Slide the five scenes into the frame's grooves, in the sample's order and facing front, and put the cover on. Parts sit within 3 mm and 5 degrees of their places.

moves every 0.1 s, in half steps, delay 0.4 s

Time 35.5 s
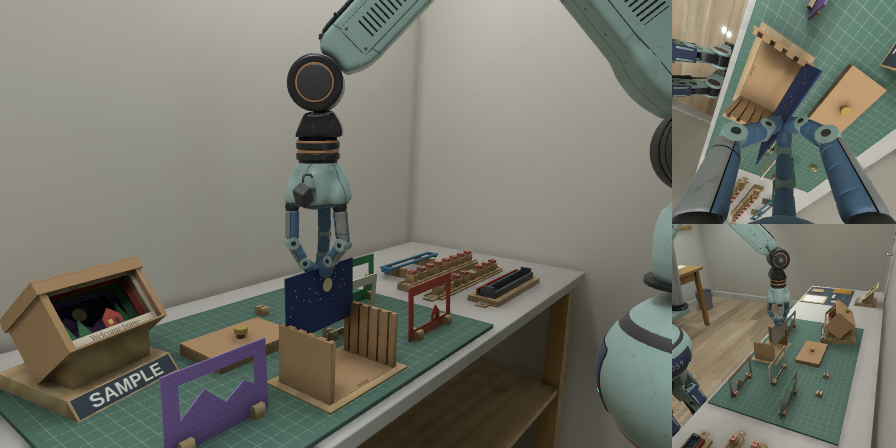C511 R497551422502600501424501564000t500490646i505503646m494503646e559430416

R500512500
R500504500
hold
hold
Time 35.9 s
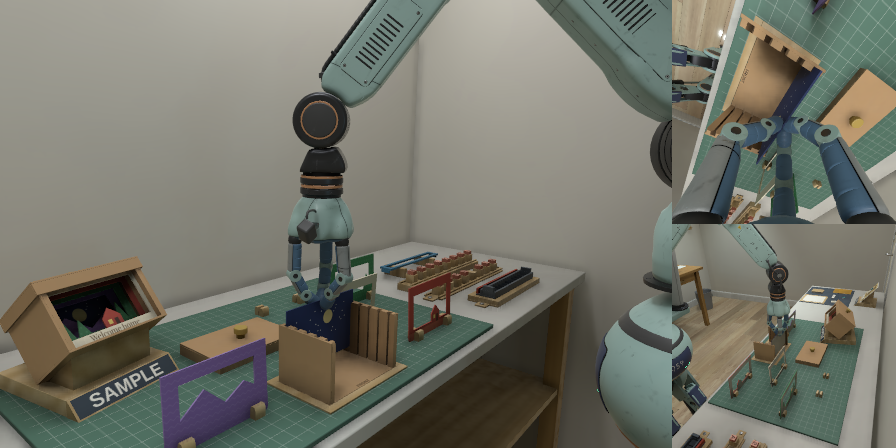C511 R497561422500600500424501564000t500490646i505503646m494503646e554434417

R501500498t500510495i489493492m512493492
R503498499t500503499i496498498m504498498
R503492499t500499500i501500500m499500500
R502484496t500497500i503501500m497501500
R500474494t500495500i504502500m496502500
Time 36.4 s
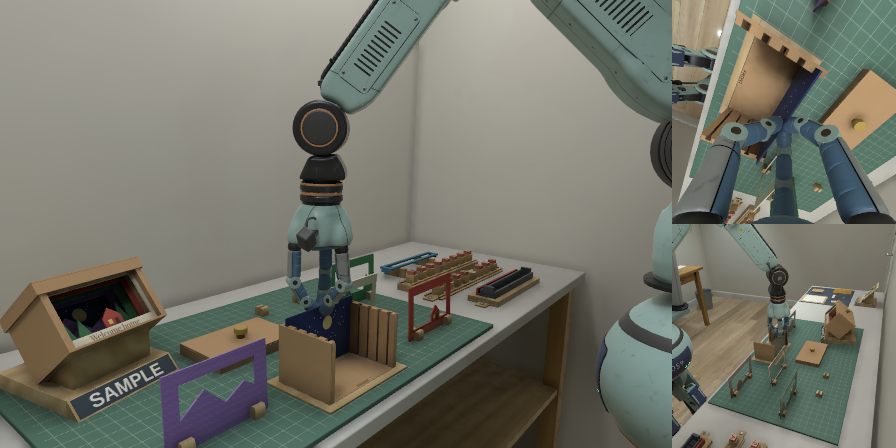C511 R497562422500600500423500564000t500490646i506504646m494504646e554435417

R497466488t500486500i512507500m488507500
R481470468t500488500m488507500
R463480448t500494500m491505500
R451490431
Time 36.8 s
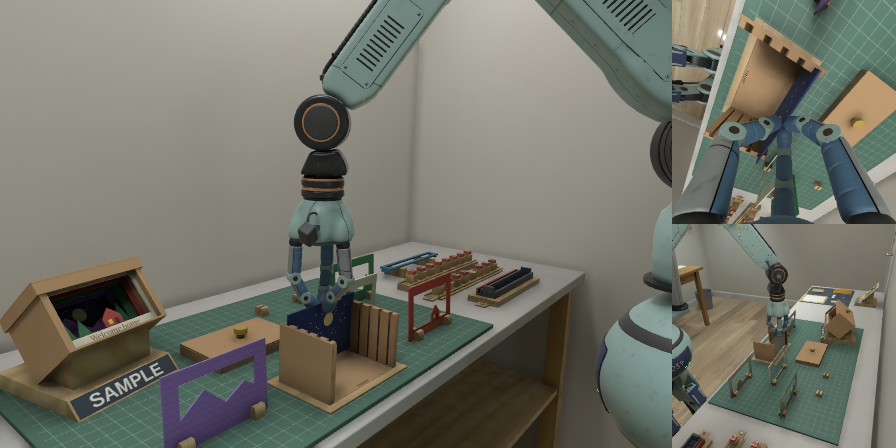C511 R497558421500600500423500564008t500486646i509505646m491505646e556433416

R444498422i502501500
R441500419
R441500419
R442502421
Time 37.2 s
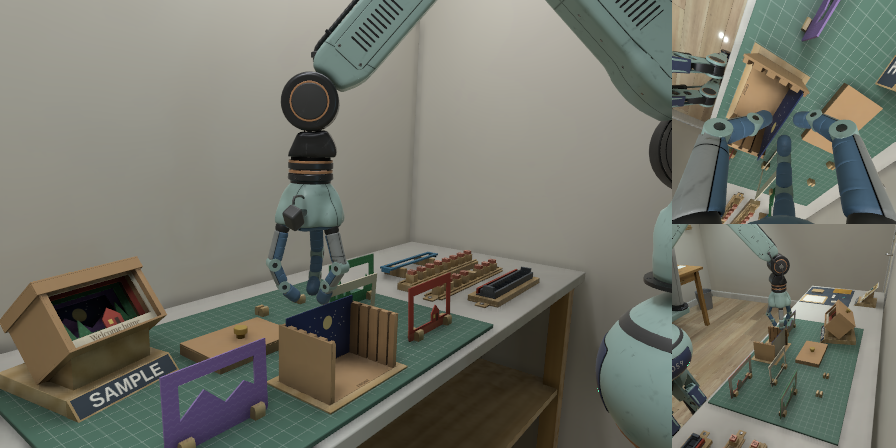C511 R489554409500600500424500564029t500477646i519511646m481511646e555433411

R443502424
R451504431
R461508444
R476512468
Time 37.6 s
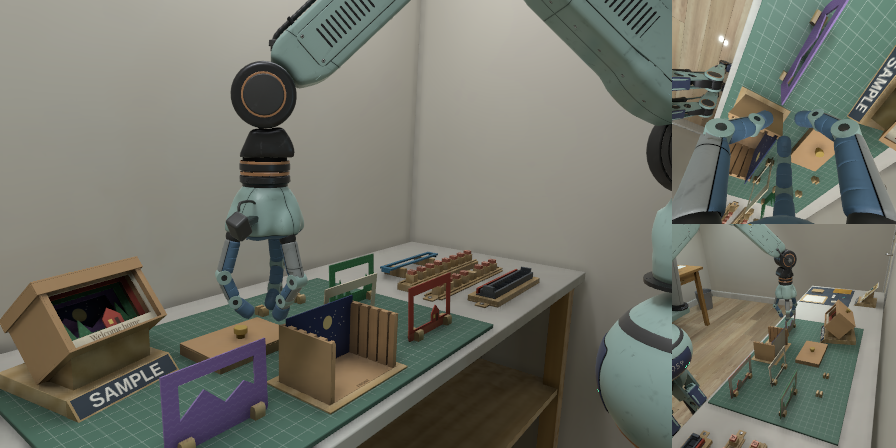C511 R478554393501600500423501564029t500477646i519512646m481511646e547440402

R490514487
R495508496
hold
R500502500
